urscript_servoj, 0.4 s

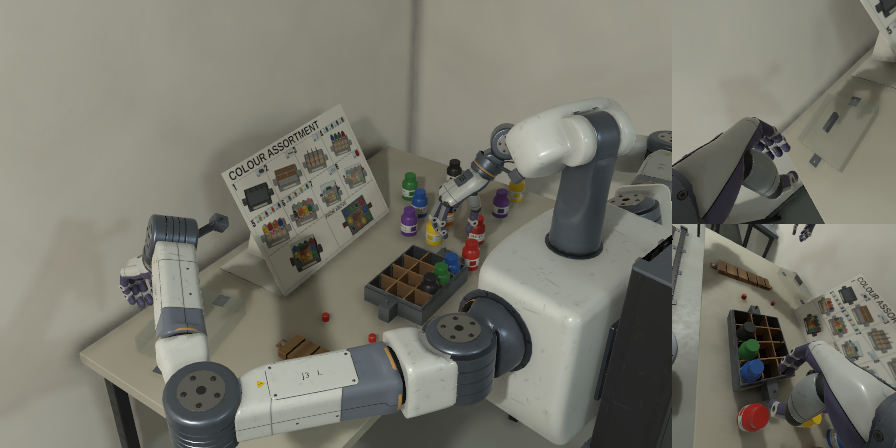R joints 69 76 -71 113 102 -58 -28, 473 -280 890, 0 0 -100, 50 86 0, 42, tips 15 18 124, 24 75 125, 6 76 125, -10 41 64, -22 40 58. L joints 88 65 -78 96 71 -69 32, 615 370 971, 0 0 -100, -100 0 0, 30, tips 15 -24 124, 21 -69 126, 4 -69 125, -12 -70 122, -28 -72 109. Torso joints 609. Base. Camera -392 857 1833, 62 -56 -55, -68 -73 -2
servoj([1.2123, 1.3330, -1.2370, 1.9790, 1.7824, -1.0063, -0.4930]) # right
rq_move(142) # right
set_thumb([0.015, 0.018, 0.124]) # right
set_index([0.024, 0.075, 0.125]) # right
set_middle([0.006, 0.076, 0.125]) # right
set_ring([-0.010, 0.041, 0.064]) # right
set_little([-0.022, 0.040, 0.058]) # right
servoj([1.5364, 1.1419, -1.3561, 1.6707, 1.2442, -1.1973, 0.5611]) # left
rq_move(175) # left
set_thumb([0.015, -0.024, 0.124]) # left
set_index([0.021, -0.069, 0.126]) # left
set_middle([0.004, -0.069, 0.125]) # left
set_ring([-0.012, -0.070, 0.122]) # left
set_little([-0.028, -0.072, 0.109]) # left
set_torso([0.609])
set_base([0.000, 0.000, 0.0000])

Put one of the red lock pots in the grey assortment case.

servoj([1.1747, 1.3635, -1.1834, 1.6733, 1.9637, -1.1240, -0.8560]) # right
set_index([0.024, 0.076, 0.125]) # right
set_ring([-0.010, 0.040, 0.066]) # right
set_little([-0.022, 0.040, 0.060]) # right
set_little([-0.027, -0.072, 0.109]) # left
set_base([0.000, 0.000, -0.0001])
